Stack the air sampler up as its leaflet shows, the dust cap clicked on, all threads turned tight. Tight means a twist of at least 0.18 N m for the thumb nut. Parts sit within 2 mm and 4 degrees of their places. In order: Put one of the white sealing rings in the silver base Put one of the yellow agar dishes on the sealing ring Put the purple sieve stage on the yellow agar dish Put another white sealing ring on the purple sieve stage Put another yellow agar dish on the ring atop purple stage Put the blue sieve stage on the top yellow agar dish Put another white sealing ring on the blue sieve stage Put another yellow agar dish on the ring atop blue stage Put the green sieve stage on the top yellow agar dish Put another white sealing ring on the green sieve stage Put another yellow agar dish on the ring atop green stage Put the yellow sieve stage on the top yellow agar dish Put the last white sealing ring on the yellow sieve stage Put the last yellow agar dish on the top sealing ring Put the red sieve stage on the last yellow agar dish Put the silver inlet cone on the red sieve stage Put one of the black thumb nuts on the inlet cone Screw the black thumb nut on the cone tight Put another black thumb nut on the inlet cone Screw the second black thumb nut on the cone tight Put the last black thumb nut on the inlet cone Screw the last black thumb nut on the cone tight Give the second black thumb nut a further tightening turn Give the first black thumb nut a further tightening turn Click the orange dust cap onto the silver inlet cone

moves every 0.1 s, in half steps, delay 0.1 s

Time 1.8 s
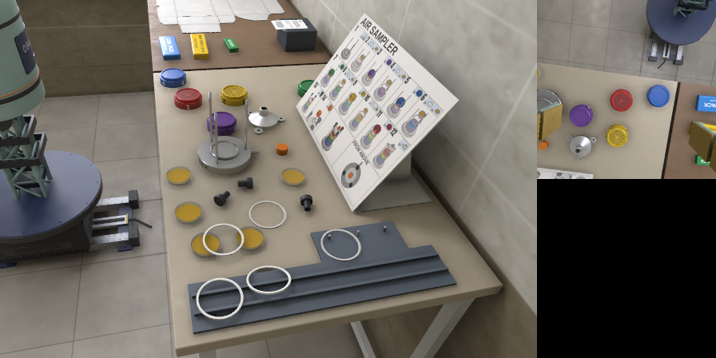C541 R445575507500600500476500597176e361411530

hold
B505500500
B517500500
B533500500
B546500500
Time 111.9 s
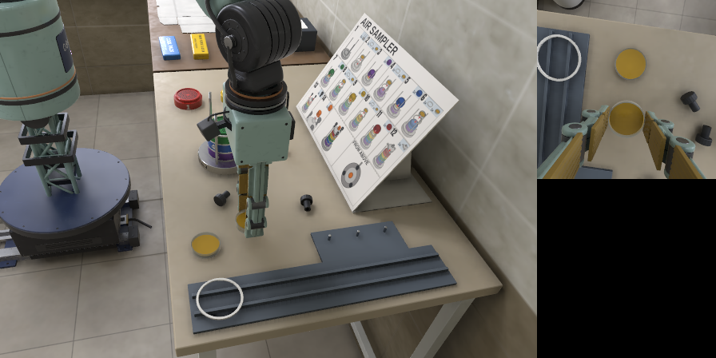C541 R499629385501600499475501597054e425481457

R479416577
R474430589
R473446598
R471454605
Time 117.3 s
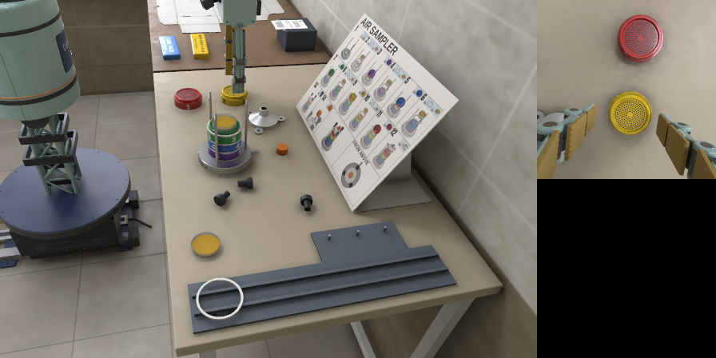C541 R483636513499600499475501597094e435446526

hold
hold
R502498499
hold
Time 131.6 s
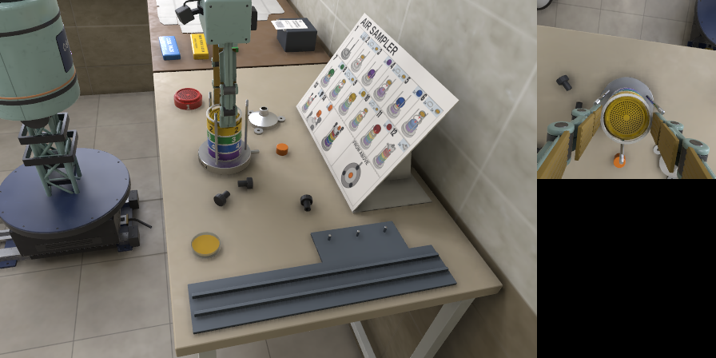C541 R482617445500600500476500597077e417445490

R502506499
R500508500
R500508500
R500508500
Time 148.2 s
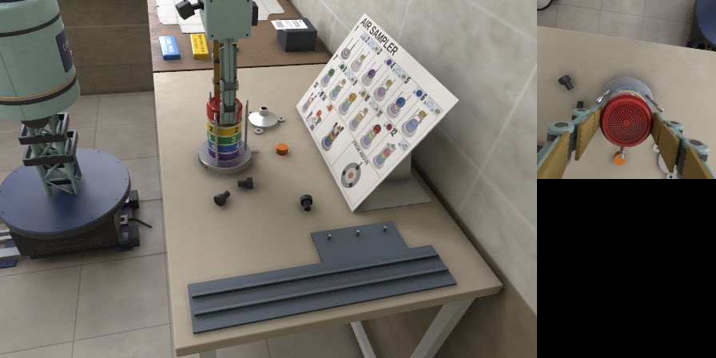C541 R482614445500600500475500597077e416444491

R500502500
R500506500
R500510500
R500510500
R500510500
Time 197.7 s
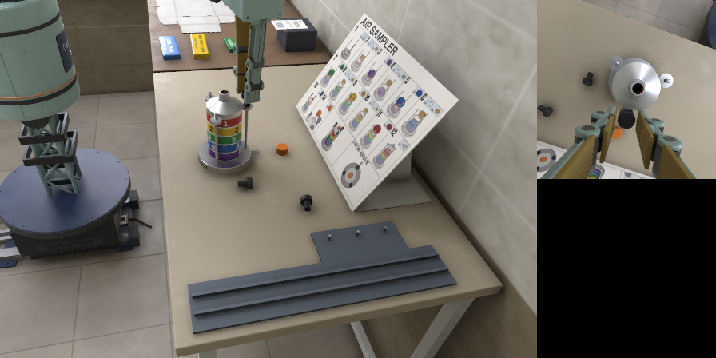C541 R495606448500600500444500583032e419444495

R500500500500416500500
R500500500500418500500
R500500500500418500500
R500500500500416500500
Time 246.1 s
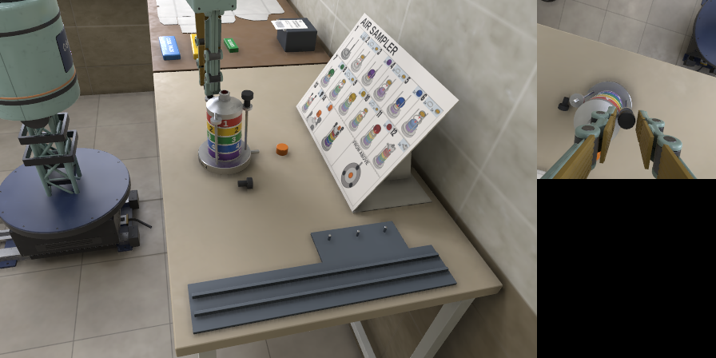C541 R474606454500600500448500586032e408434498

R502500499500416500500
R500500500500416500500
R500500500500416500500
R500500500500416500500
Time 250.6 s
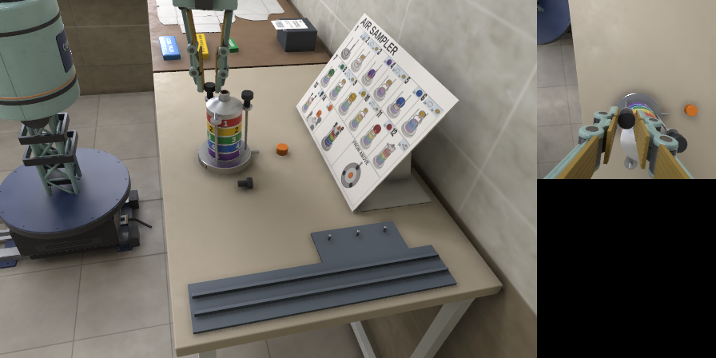C541 R474606454500600500600500495025e408434498

R500500500500584500500
R500500500500584500500
R500500500500584500500
R500500500500584500500
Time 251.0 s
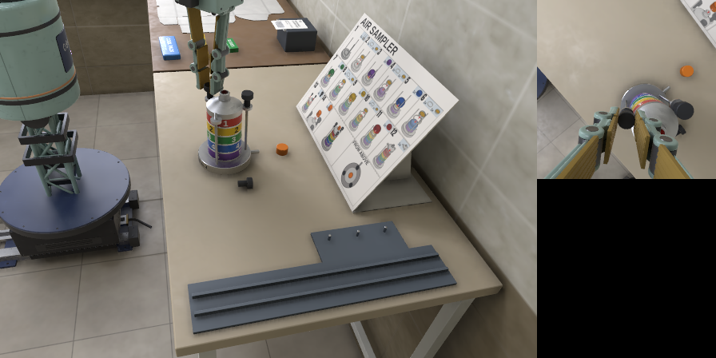C541 R474606454500600500574500433025e408434498

R500500500500584500500
R500500500500584500500
R500500500500582500500
R500500500500582500500
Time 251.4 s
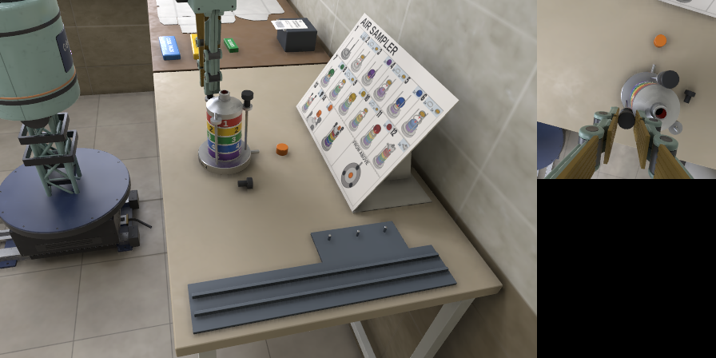C541 R474606454500600500531500405025e408434498

R500500500500584500500
R500500500500584500500
R500500500500574500500
R500500500500544500500
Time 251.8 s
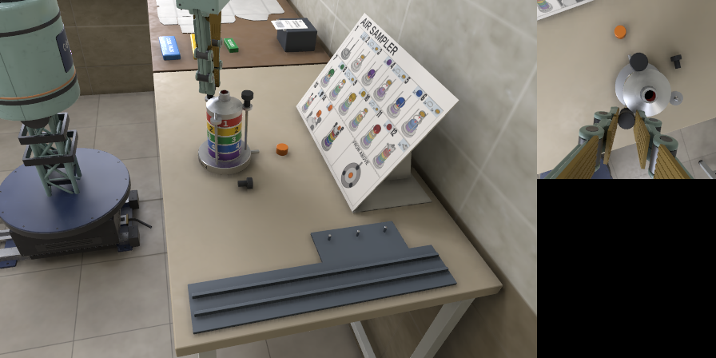C541 R474606454500600500467500406025e408434498

hold
hold
R500500500500500500510
R500500500500500500509
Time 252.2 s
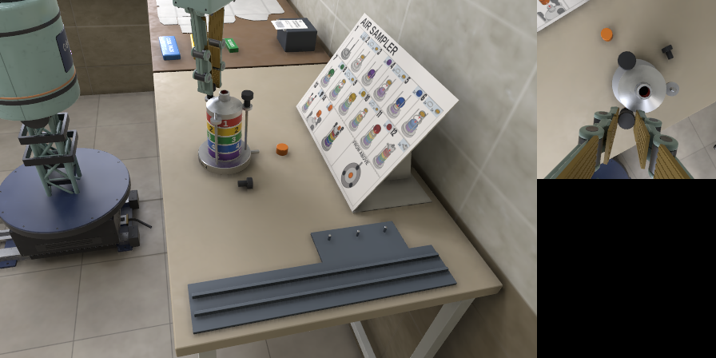C541 R474606454500600500460500408025e408434498

hold
hold
hold
hold
R501478498
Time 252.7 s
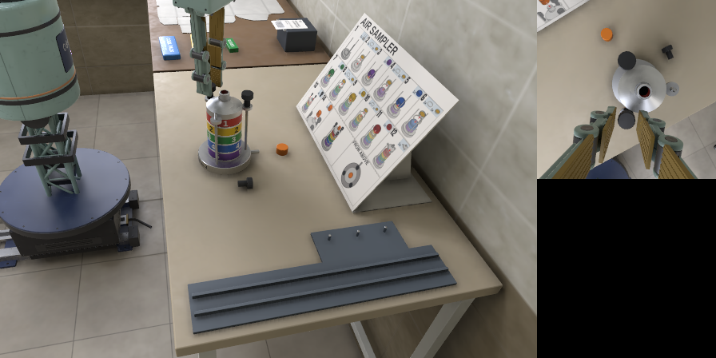C541 R474606454500600500460500408034e408434498

R506454492500496500500
R521438473501486502500
R538444453501474504508
R558474428503464503500
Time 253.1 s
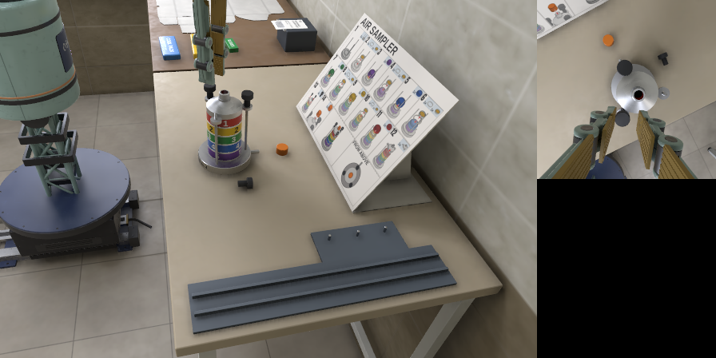C541 R477597450500600500466499406034e406432499

R565502418501458504500
R569534410501454504500
R569550417499456504500
R559570426499462502500
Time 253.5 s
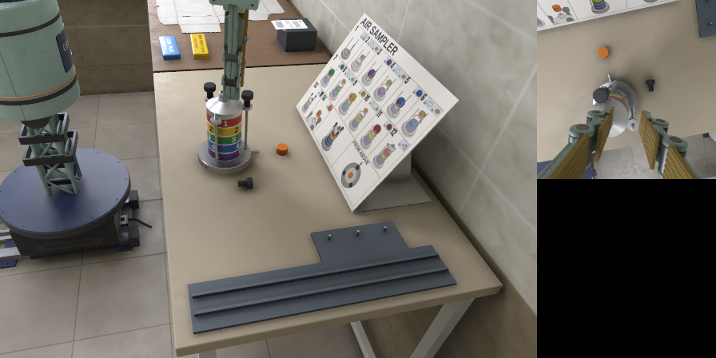C541 R491599432495600502499501400042e417447487

R549588440496468501500
R535604456496476499500
R524614470495484497500
R512618484
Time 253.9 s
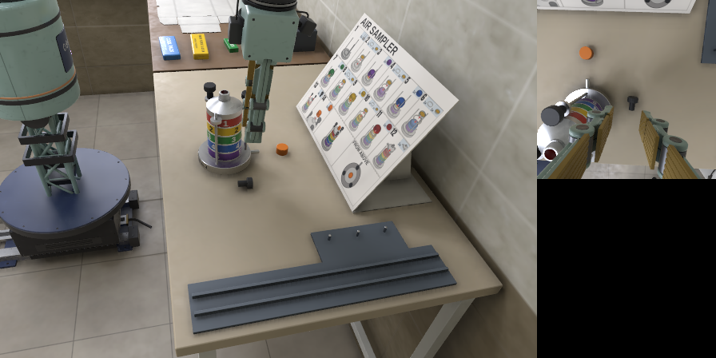C541 R499615423493600501516502401042e426460480

R504614493497496497500
R501590498
R500566500
R498532501
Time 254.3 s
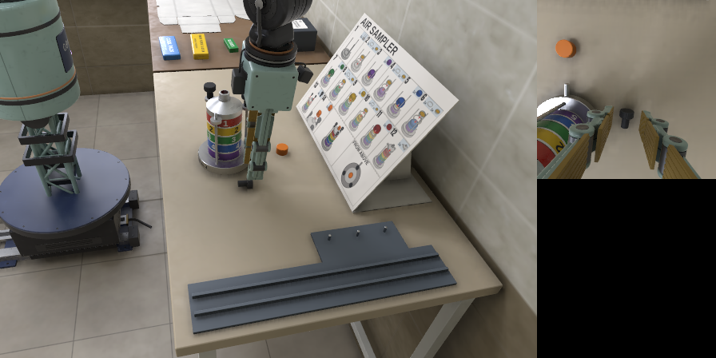C541 R500637421493600500519501402042e434475474

hold
R500500500
hold
R500504500
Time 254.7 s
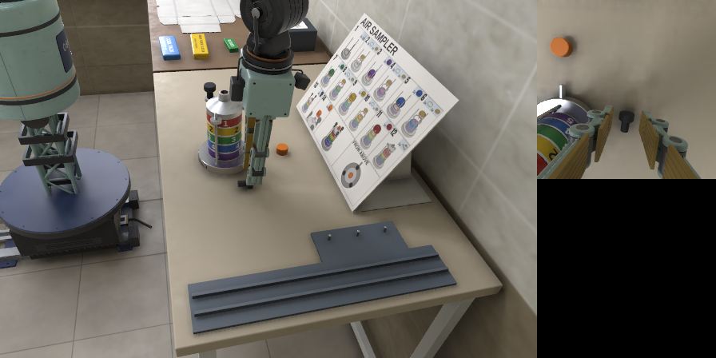C541 R500639421494600499519500402042e434475474

R500514500500502500500
R500526500
R500530500500502500500
R499526498
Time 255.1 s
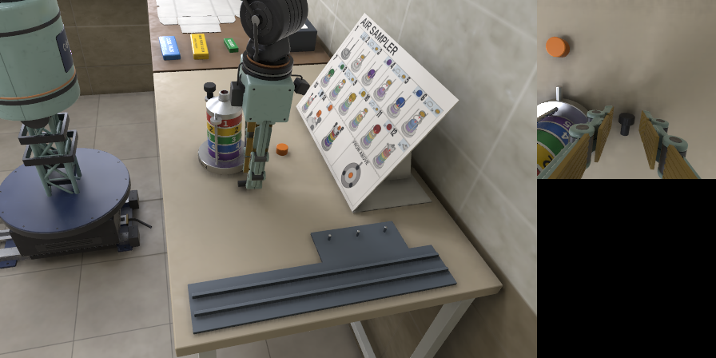C541 R500643421494600499518500402042e435478473

R499518498
R500512500
R500506500
R500504500
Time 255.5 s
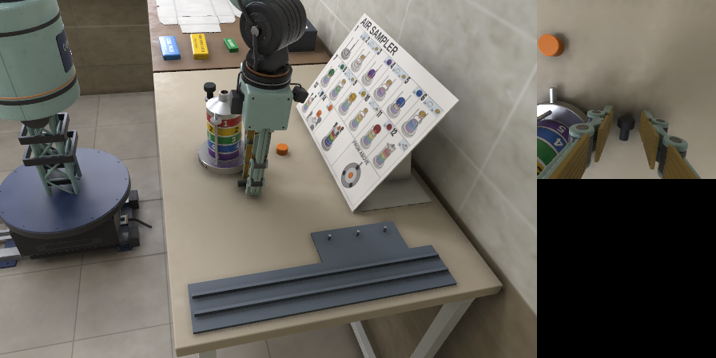C541 R500646421494600499517500402042e436480472

R500504500
hold
R500500500500502500472
hold
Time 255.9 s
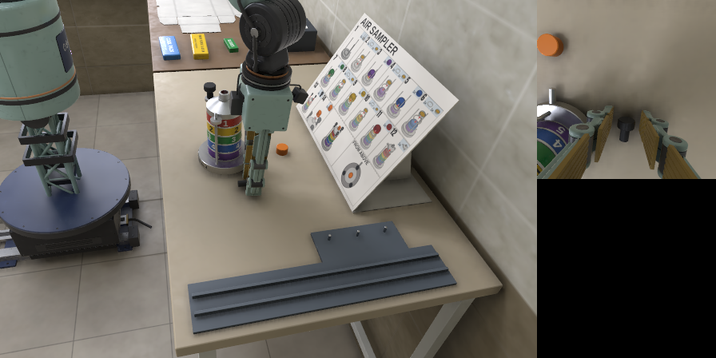C541 R500646421494600499517500401042e436480472

R500500500500500500500
hold
hold
hold
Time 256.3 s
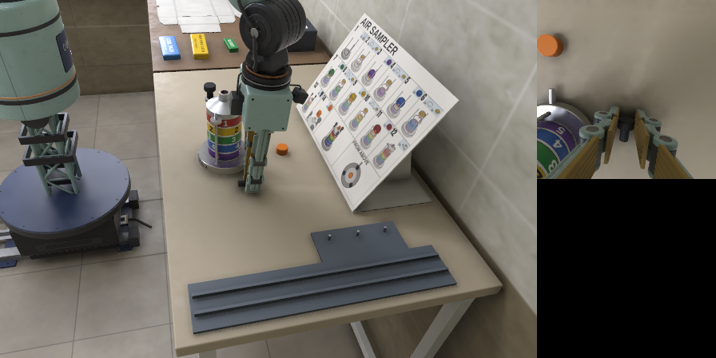C541 R500646421494600499517500401024e436480472

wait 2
R500480500
R500454500
R498420501501498496500
R496404501502496493500
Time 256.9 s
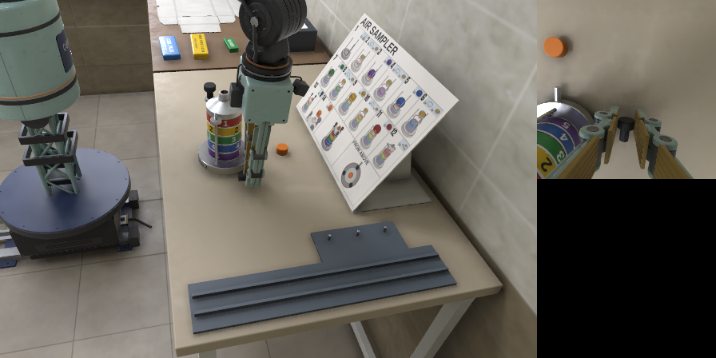C541 R500638421495600499517500402024e433474474

R490394503504490486500
R489402503506486477500
R485424506510482470500
R483446505513480467500
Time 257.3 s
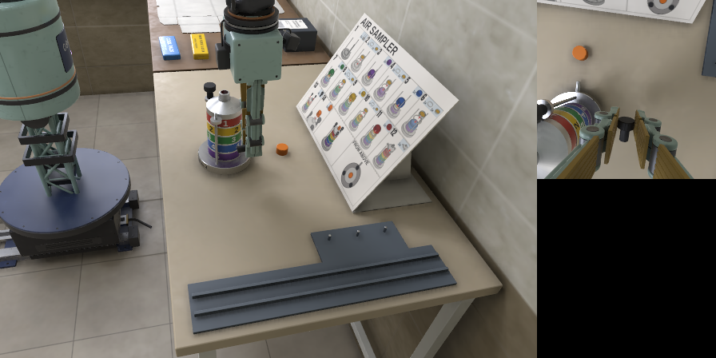C541 R498620422507600500525498403024e424460477

R483466505515478466500
R483476505517478466500
R482482503517478466500
R482482503519478467500
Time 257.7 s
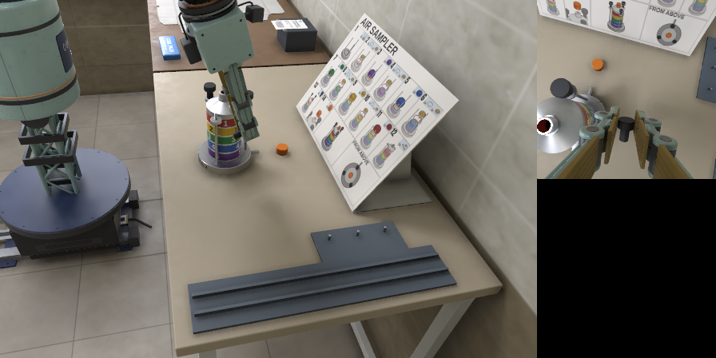C541 R494612423531594513540499409024e408450471

R483482505521476467500
R481480508525474463500
R479478508528472460500
R477476507531472457500
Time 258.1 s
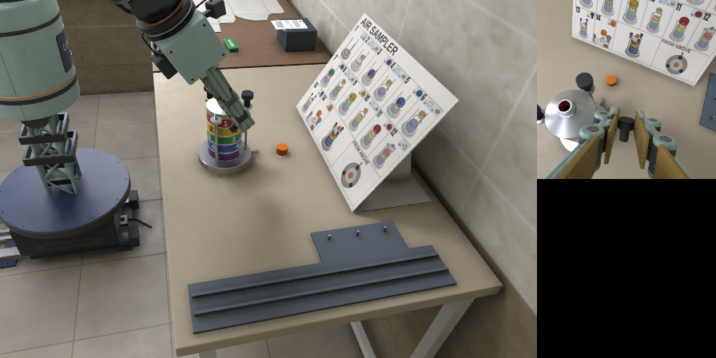C541 R490608425548582532556500417024e399452460

R477474507534472459500
R477476507536470460500
R475474507539468461500
R475474507542468460500
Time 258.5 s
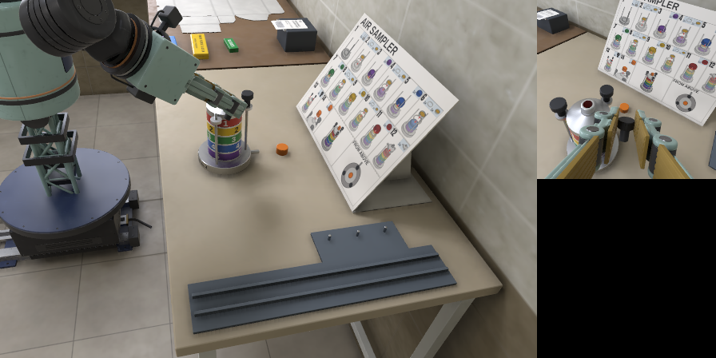C541 R485602427557558558571500430024e394465444

R476474509545468463500
R473476508548470465500
R474480510549470467500
R475502507544474472500
